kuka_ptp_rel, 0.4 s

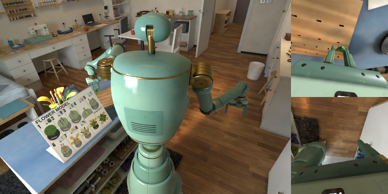R joints 25 10 49 87 40 -134 -2, 349 -559 43, 0 -1 -100, -1 -100 1, 110. L joints 97 6 122 92 -70 -67 143, 364 535 127, 4 4 -100, -68 73 0, 27. Torso joints 380. Base. Camera -722 -191 876, 79 22 -57, 23 -97 -5

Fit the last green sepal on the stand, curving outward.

R: PTP_REL {A1 0.01, A2 0.06, A3 -0.02, A4 -0.11, A5 0.00, A6 0.06, A7 -0.01}
L: PTP_REL {A1 3.63, A2 5.92, A3 -8.60, A4 0.41, A5 -1.28, A6 -9.53, A7 -30.26}
L: GRIP(0.0)
